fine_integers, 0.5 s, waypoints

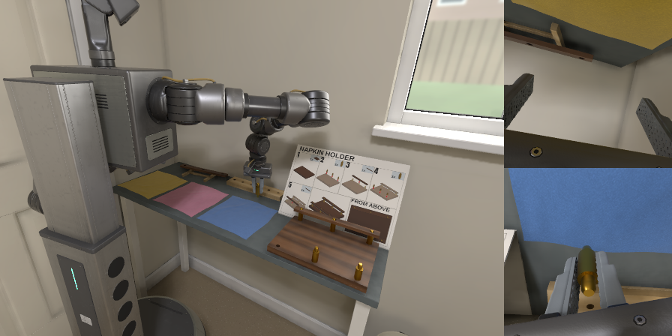R 384 -378 83, 12 -1 -99, -11 99 -2, 18. L 425 187 115, 85 -15 -50, 14 99 -6, 110. Base. Camera -560 -684 576, 88 31 -37, 35 -94 3
38402,-37814,8284,-1729,30160,-209,1832,42483,18677,11476,1182,20905,-1466,11000,0,0,0

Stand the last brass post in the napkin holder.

22652,-49704,8502,241,30207,-173,26,42439,18668,11502,1179,20903,-1457,11000,-3,-1,1
